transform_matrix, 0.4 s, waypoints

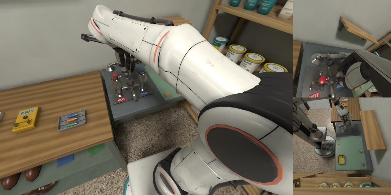R 551 70 1033, 0 0 -100, 81 -59 0, 16, tips 22 48 176, 33 86 178, 9 85 178, -14 61 79, -31 59 72. Base. Head -17 49. Camera 15 133 1416, 63 -20 -75, -30 -96 0
matrix: 0.588 0.809 0.004 0.551 0.809 -0.588 0.002 0.070 0.004 0.002 -1.000 1.033; gripper: 0.016; thumb: 0.022 0.048 0.176; index: 0.033 0.086 0.178; middle: 0.009 0.085 0.178; ring: -0.014 0.061 0.079; little: -0.031 0.059 0.072
base: 0.000 0.000 0.000
head: -0.300 0.849

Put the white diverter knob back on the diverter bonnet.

matrix: 0.587 0.810 -0.001 0.550 0.810 -0.587 0.004 0.071 0.003 -0.003 -1.000 1.030; gripper: 0.002; thumb: 0.023 0.065 0.171; index: 0.032 0.078 0.176; middle: 0.009 0.077 0.174; little: -0.030 0.059 0.072
base: 0.000 0.000 -0.001
